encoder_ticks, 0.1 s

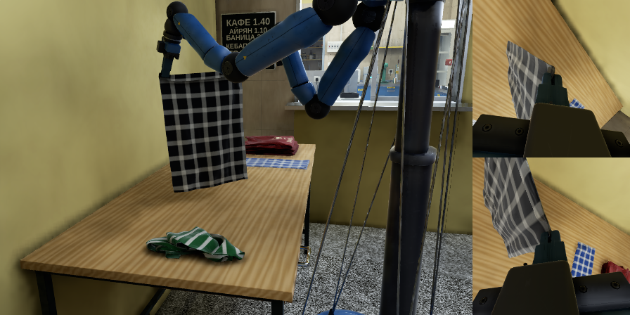R joints -9 22 138 1 -112 -45, 555 -133 1314, 73 13 -67, 59 -62 52, 3. L joints -8 58 75 0 -111 62, 741 123 1317, 36 -5 -93, 75 -57 33, 2. Torso joints 837. Base. Camera -222 1267 1359, 49 -84 -25, -87 -50 -2
1940,2299,3615,2055,776,1536,3,1955,2704,2902,2046,785,2758,2,837,0,0,2048

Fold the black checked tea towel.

1941,2298,3617,2056,775,1537,0,1954,2703,2905,2045,784,2758,0,837,8,-15,1971
